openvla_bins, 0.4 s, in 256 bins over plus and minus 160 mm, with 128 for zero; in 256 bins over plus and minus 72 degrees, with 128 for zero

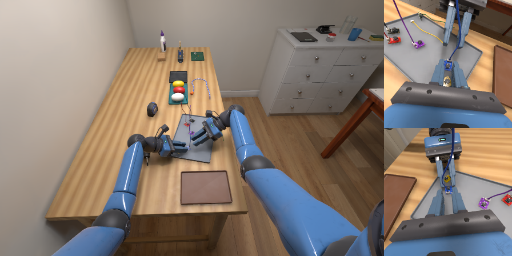R 15 60 857, -79 57 22, -34 -72 60, 22. L -39 91 865, 81 14 56, 34 67 -66, 21. Camera 707, 0 -70 -72

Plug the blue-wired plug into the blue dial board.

147 115 141 185 115 95 61 120 101 141 128 122 122 0
